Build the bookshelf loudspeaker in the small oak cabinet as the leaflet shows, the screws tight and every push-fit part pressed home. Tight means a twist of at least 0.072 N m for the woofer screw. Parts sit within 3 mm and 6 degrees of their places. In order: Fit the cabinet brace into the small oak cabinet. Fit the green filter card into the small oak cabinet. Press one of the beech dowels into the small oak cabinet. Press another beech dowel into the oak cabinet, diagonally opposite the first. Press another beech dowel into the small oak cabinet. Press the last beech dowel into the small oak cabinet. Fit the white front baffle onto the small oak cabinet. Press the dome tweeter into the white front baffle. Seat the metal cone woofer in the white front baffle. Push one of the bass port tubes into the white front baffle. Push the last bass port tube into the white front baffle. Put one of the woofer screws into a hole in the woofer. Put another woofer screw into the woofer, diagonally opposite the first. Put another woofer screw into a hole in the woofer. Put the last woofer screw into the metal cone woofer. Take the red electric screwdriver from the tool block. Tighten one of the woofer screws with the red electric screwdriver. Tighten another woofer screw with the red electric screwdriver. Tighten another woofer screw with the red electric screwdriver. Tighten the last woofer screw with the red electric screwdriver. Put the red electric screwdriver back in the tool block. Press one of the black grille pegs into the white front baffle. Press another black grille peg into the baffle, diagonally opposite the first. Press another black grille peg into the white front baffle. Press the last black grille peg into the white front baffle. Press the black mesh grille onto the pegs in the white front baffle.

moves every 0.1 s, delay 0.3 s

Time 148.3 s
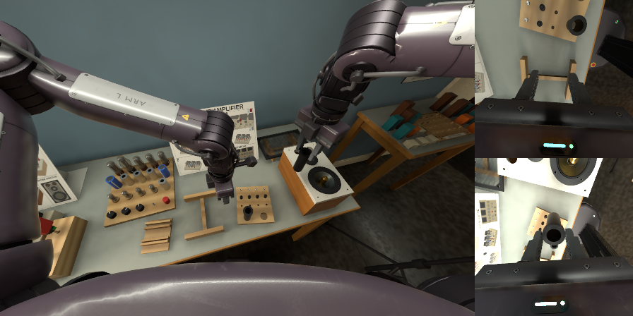C552 R551590324500600500554500416037e603506273 L492627308500600500520500402052e425522301 E500552

L523529492501505499500
L511526495500503499500e517516504
L502518498e509510502
L499509499e504505501
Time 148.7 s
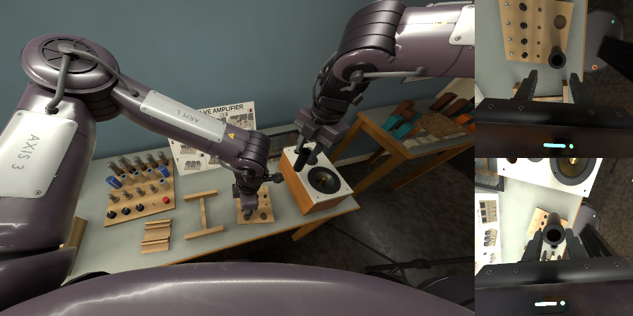C552 R551590324500600500554500416037e603506273 L509637303499600500507500400052e444528306 E500552

hold
hold
hold
hold
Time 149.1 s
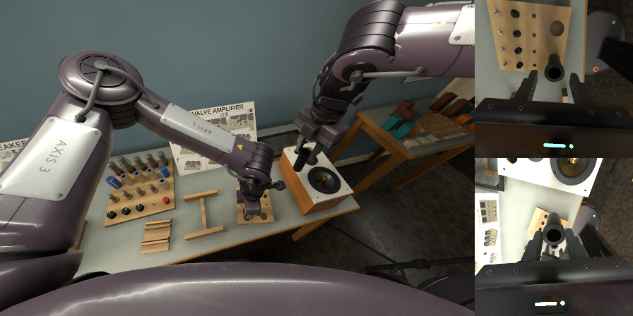C552 R551590324500600500554500416037e603506273 L511644303500600500505500400052e450533307 E500552

hold
L498499500
hold
hold
hold
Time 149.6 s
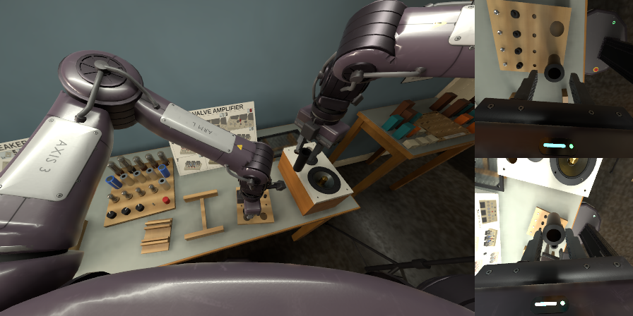C552 R551590324500600500554500416037e603506273 L511644303500600500505500400052e449533308 E500552

L498506498
L497513498
L497514498
L498511498
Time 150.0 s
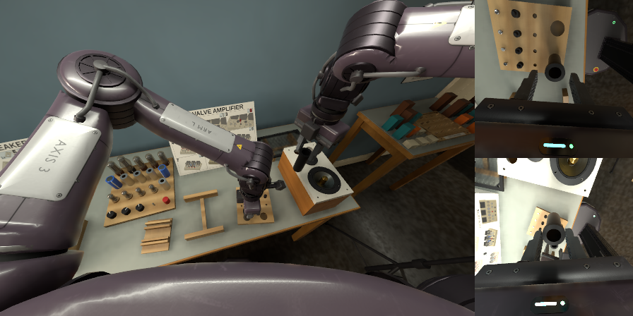C552 R551590324500600500554500416037e603506273 L511644303500600500505500400052e449533308 E500552

L499507498
hold
hold
L499499499501500500460
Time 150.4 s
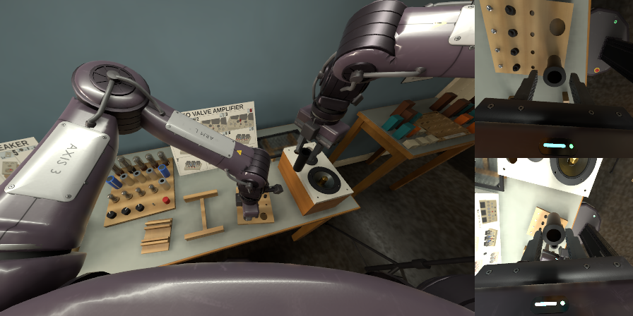C552 R551590324500600500554500416037e603506273 L510650302500600500505500400052e450537308 E500552

L499499499501500500460
L499499499500500500460
hold
hold
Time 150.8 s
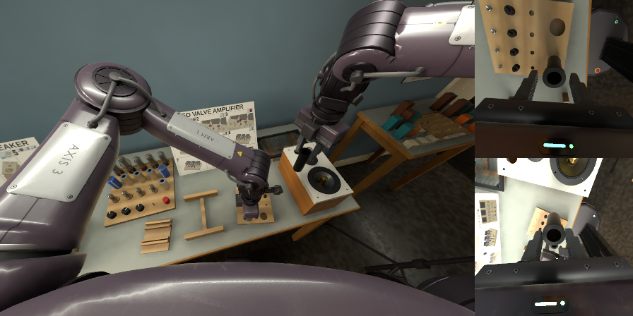C552 R551590324500600500554500416037e603506273 L510650302500600500505500400052e450537308 E500552

L499499499500500500460
L499498499
L499492499
L499484499
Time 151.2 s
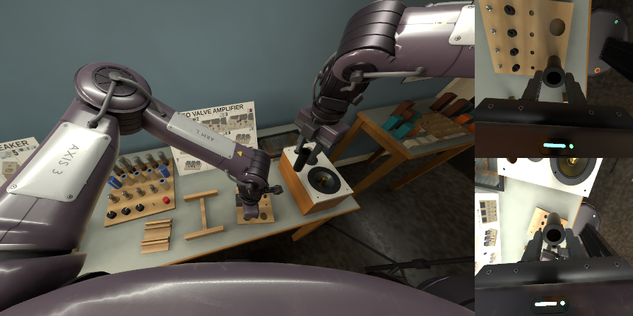C552 R551590324500600500554500416037e603506273 L510650302500600500505500400037e450537308 E500552

L500473499
L499462499e492476494
L499454499e490471492
L499450499e488472491
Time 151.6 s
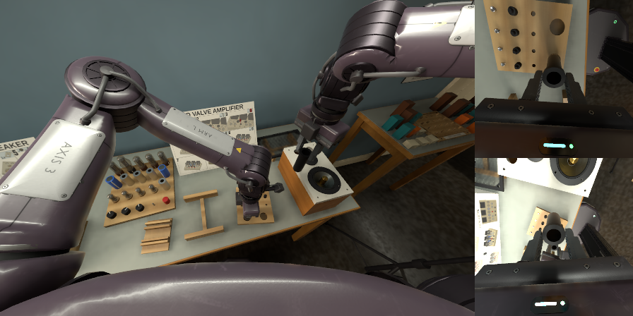C552 R551590324500600500554500416037e603506273 L510645302500600500505500400037e449535308 E500552

L498449499e487473489
R500500500 L494450500e484474488
R504501505 L484454504e477476487
R508504512 L474460508e469480486
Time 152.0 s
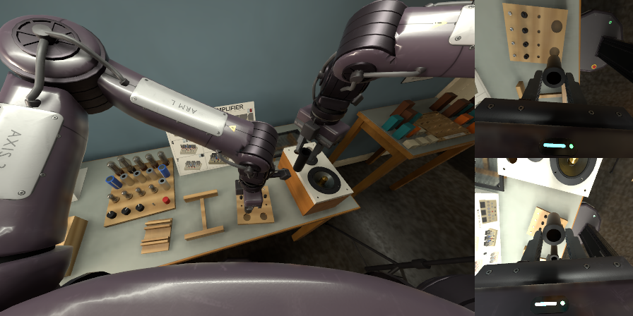C552 R551590324500600500554500416037e603506273 L510625303500600500505500400037e445523305 E500552

R515508523 L464470513e463486485
R521510531501501500500 L457479515
R525512536 L453485517
R527512537 L453487517e465488477
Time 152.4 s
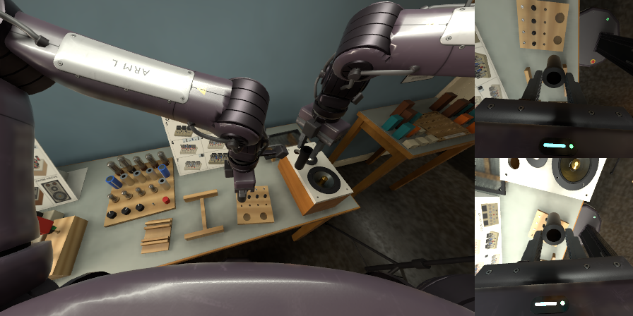C552 R554592329500600499554499416037e603507274 L502605306500600500505500400037e434513299 E500552

R528512537500501499500 L453488516e469487474
R528512536 L453487515e469495477
R527512538501501500500 L452487515e471500480
R526513537e486519525 L453487516e475501482
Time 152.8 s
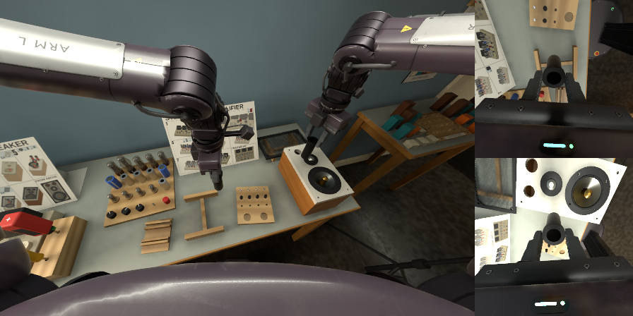C552 R566597345500600499553499415037e601510279 L483599313500600500505500400037e416508290 E500552

R524518532e488525525 L455488516e479502484
R519523525501501500500e489527522 L460489515e486498484
R511522515e493521515 L470491511e495493486
R504517504 L480494505e499494491
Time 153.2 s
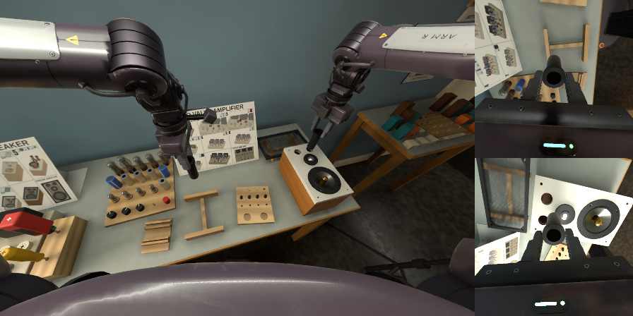C552 R578604362500600499552499415037e595515289 L462594321500600500505500400037e403508280 E500552

R501508498 L490496501
hold
R499499499
hold
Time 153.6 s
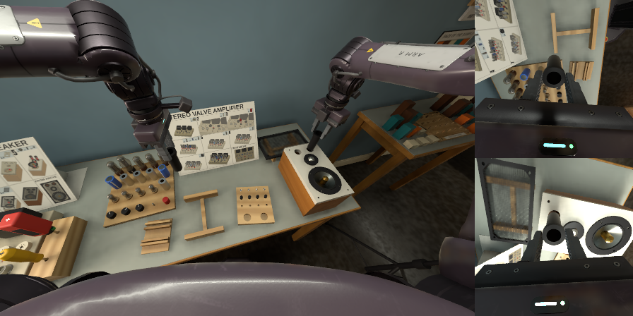C552 R582612367500600500551500414037e593523294 L450590325500600500505500400037e398506272 E500552

hold
hold
L501500498
hold
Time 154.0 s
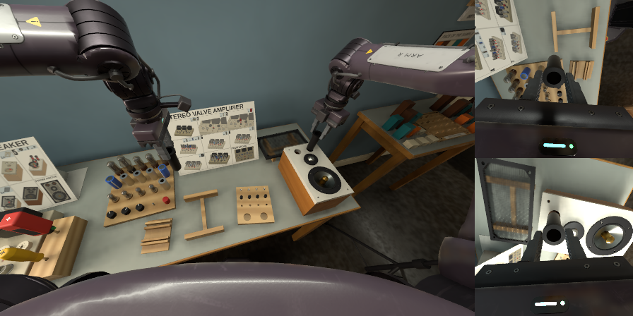C552 R582612367500600500551500414037e593523294 L450590325500600500505500400037e398506272 E500552

R500499498
hold
hold
R500500498
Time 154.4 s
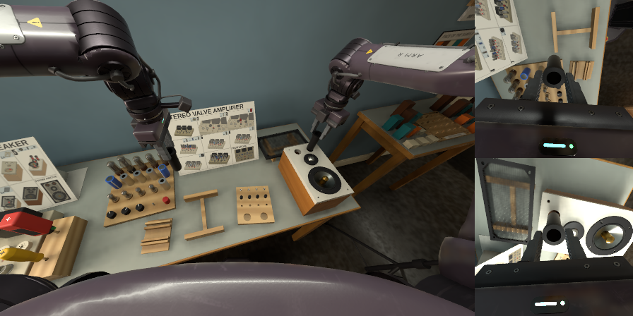C552 R582612367500600500551500414037e593523294 L450590325500600500505500400037e398506273 E500552

R500502498500500499500
R500503499
R500504499
R500504499
R500504498
R500503498e500508504
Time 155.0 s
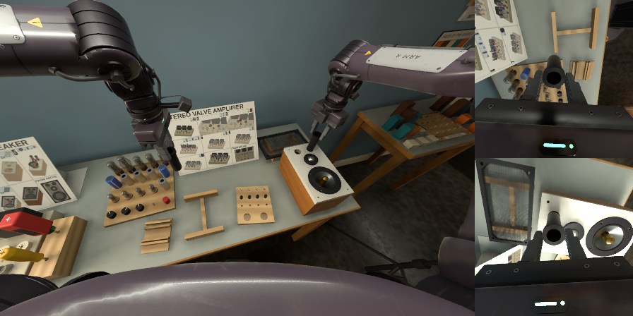C552 R582613367501600500551500414037e593524295 L450590325500600500505500400037e398506273 E500552

R500503498e500509504
Re498507504
R499501498
hold
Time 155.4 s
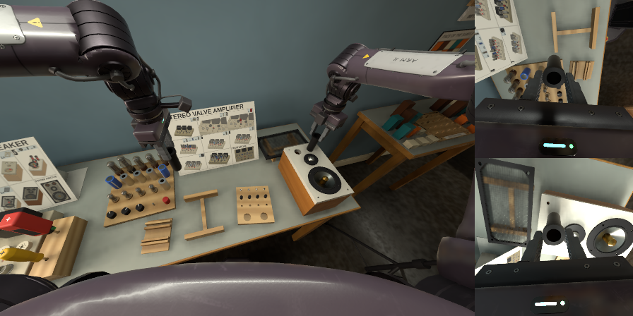C552 R582616367501600500551499414037e594526295 L450590325500600500505500400037e398506273 E500552

hold
hold
R500508499
R500517499
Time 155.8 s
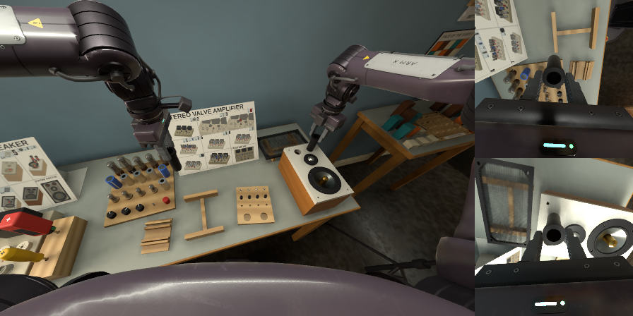C552 R582617367501600500551500414037e595527295 L450590325500600500505500400037e398506273 E500552

R500524499
R500527499e500521506
R499526498
R499523498
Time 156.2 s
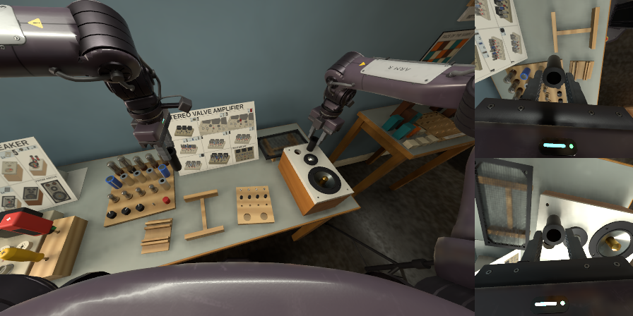C552 R582622367501600500551499414037e595529296 L450590325500600500505500400037e398506273 E500552

R499517498
R499512498
R499509498e499512503
R500512498e498515504
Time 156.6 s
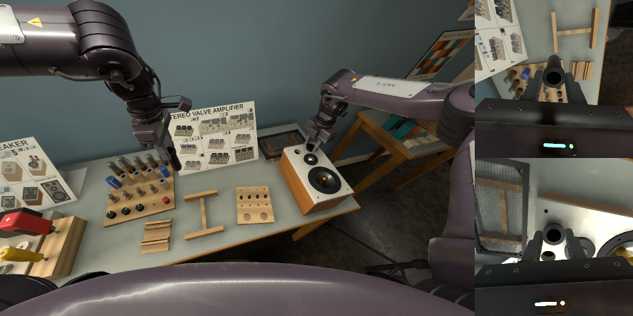C552 R582633367501600500551499414037e595536297 L450590325500600500505500400037e398506273 E500552

R500513498
hold
hold
hold
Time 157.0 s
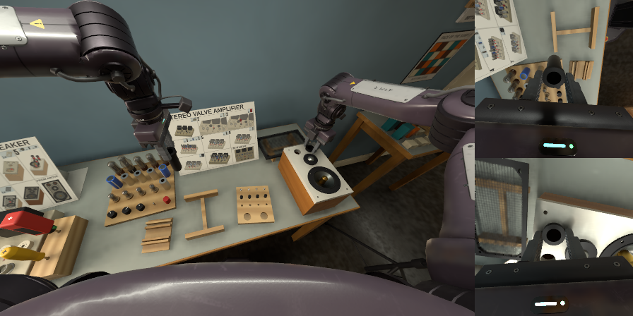C552 R583634369501600501551500414037e596540299 L450591326500600500505500400037e398506274 E500552

R499508498
R499504498
R499500499
R499497499
hold
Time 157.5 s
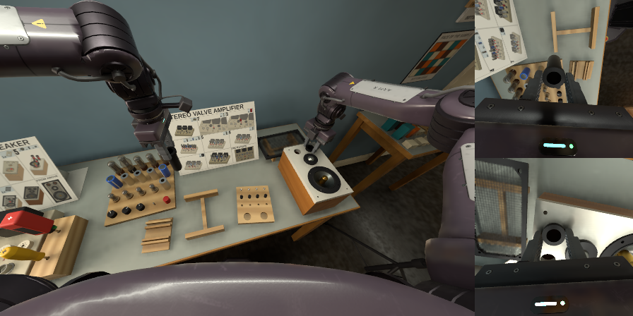C552 R583634368501600500551500414037e596540299 L450591326500600500505500400037e399506274 E500552

hold
R499499498
hold
hold
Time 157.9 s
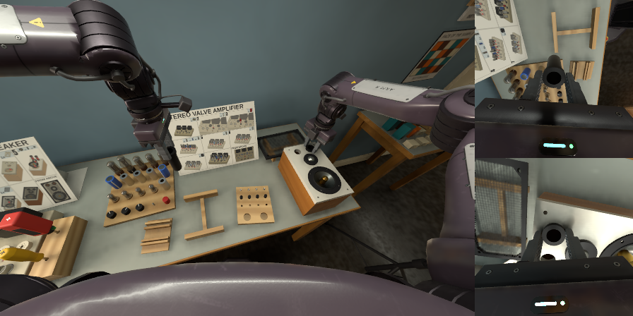C552 R582634367501600500551500414037e596539298 L450590325500600500505500400037e398506273 E500552

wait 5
R500499498500500500510
R500499498500500500509
hold
hold
hold
hold
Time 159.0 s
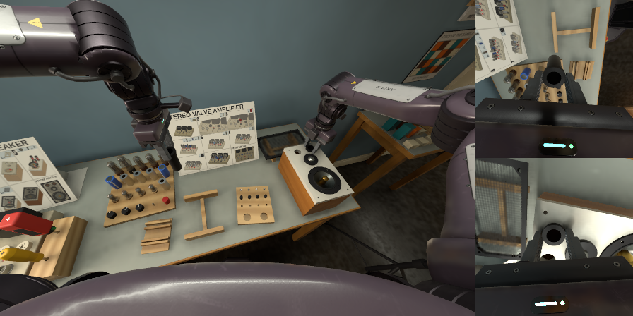C552 R582634367501600500551500414037e596539297 L450590325500600500505500400037e398506273 E500552

R500497499
R499488499
R498478497
R492470490
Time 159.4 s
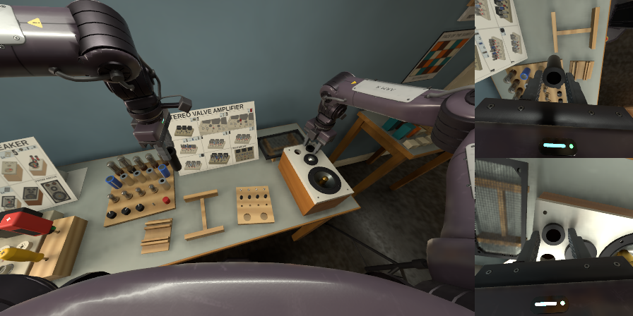C552 R583634367501600500551500414046e596539297 L450590325500600500505500400037e398506273 E500552

R486468480
R478474469
R472481461e514487485
R470484459e509483486
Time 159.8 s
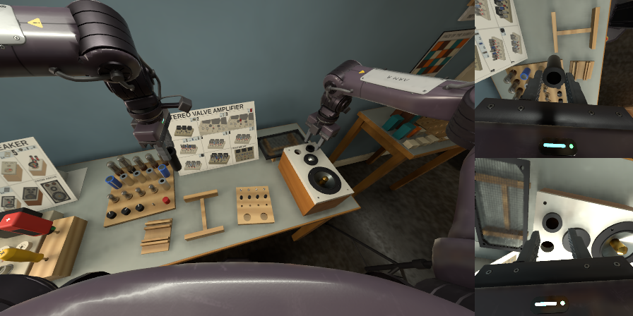C552 R580624364501600500551500414046e598535295 L450590325500600500505500400037e398506272 E500552

R470484458e507485487
R469484459e504485489
R469485459e501484491
R471485460e500486492
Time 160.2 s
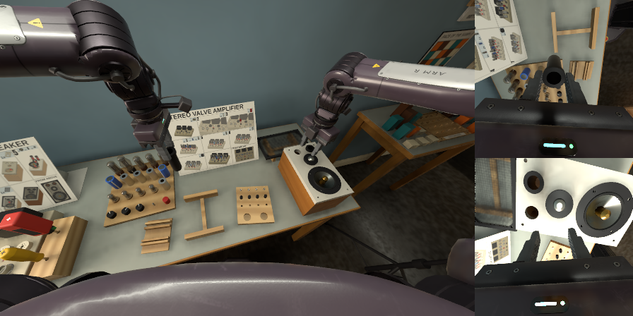C552 R568615349501600501551500414046e605528288 L450590325500600500505500400037e398506273 E500552

R474487464e497484493
R480490473e496487496
R487493482e497493499
R494497491
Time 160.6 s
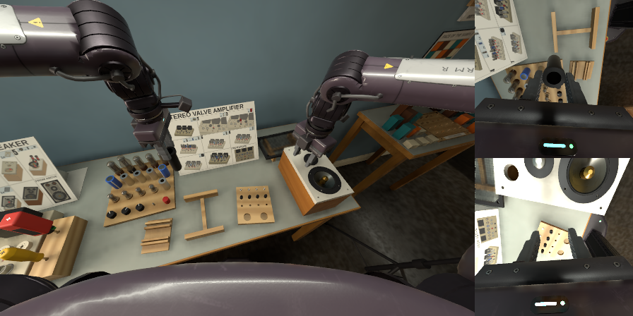C552 R554608330501600501551500414046e607519281 L450590325500600500505500400037e398506273 E500552

hold
R500500499
hold
B500500499
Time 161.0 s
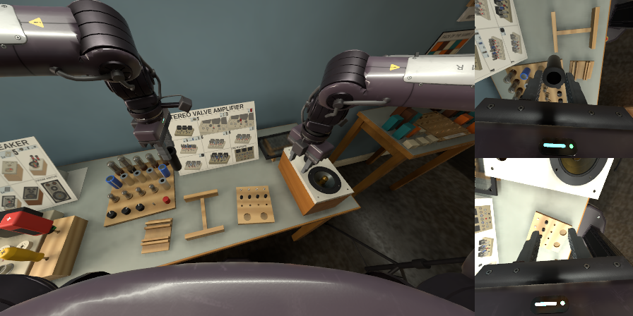C552 R551606325501600500551500414046e607518281 L450590325500600500505500400037e398506273 E500552

B501501492
B503502479
B506503464
B508504452
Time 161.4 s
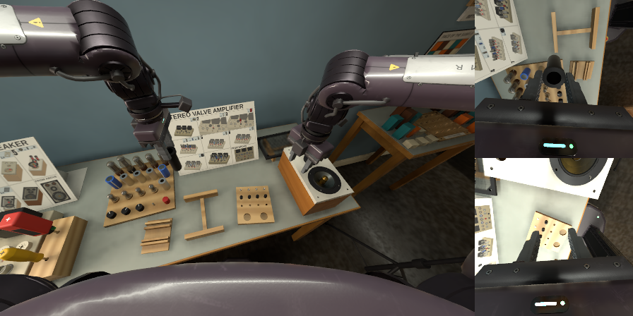C552 R551606325500600500551500414046e607518281 L450590325500600500505500400037e398506273 E500552

B510505442
B511506434
B511506429
B511506428
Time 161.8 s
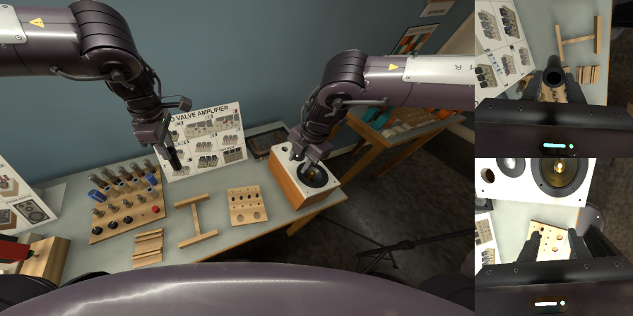C552 R551607326501600500551500414046e605518283 L450590326500600500505500400037e398506271 E500552

B512506429
B511506433
B509505441
B508504451
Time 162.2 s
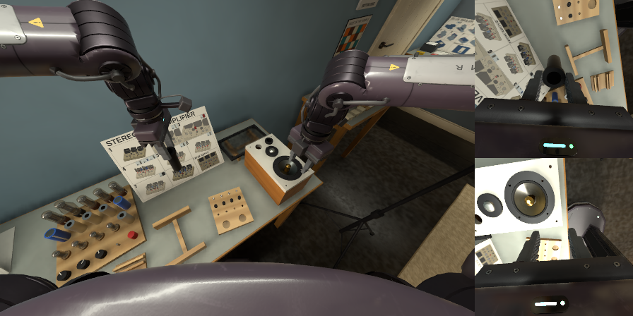C552 R551606325500600500551500414046e606518281 L450590325500600500505500400037e398506273 E500552

B506504464
B503503477
B501501490
hold
